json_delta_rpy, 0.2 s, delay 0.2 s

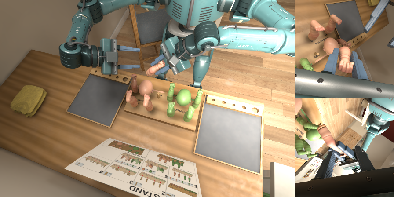R 476 -133 330, -51 74 -43, -76 -16 63, 46. L 465 -61 285, 13 -67 -73, -60 -64 48, 28. Base. Camera 803 59 755, -39 -21 -90, -32 95 -8

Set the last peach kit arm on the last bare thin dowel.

{"left": {"position": {"x": -1.6, "y": -0.1, "z": -12.6}, "rotation": {"roll": 4.8, "pitch": -1.1, "yaw": 6.6}, "grip": 0.00}}
